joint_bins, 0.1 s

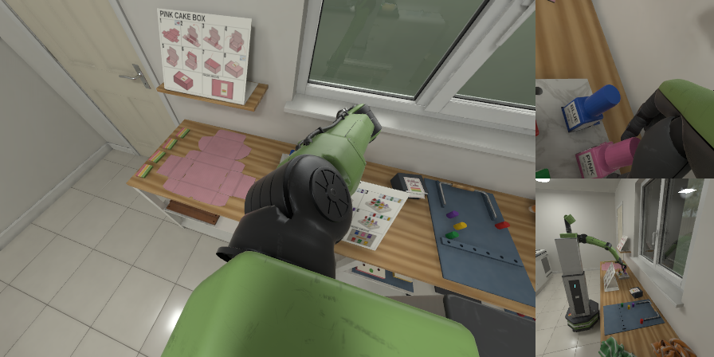R joints -56 66 59 -7 101, 82 -732 858, -19 -13 -97, 63 -77 -2, 20, tips 15 23 124, 15 75 126, 6 43 74, -10 40 66. Torso joints 841. Base. Head -72 56. Camera 74 -67 1584, 17 -53 -83, -95 -31 0

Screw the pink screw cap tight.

137 125 118 134 121 49 128 128 128 128 127 128 128 128 128 128 128 128 128 128 128 128 128 128
